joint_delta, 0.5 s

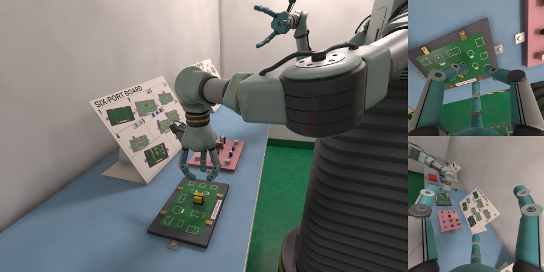R joints 39 34 7 130 120 -87 115, 445 -146 440, 43 90 -7, 90 -43 -6, 142, tips 0 -82 147, 71 41 147, -71 41 147. L joints 67 61 -74 94 -134 103 -73, 484 403 77, 0 0 -100, 30 -95 0, 34, tips 0 25 146, 22 -13 147, -22 -12 147. Torso joints 410. Base. Camera 242 839 420, 42 -80 -42, -90 -44 -6

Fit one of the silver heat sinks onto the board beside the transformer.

R500500500501500500501500t500500500 L498333531520397608868501t500499500i500500500m500500500 B500500500
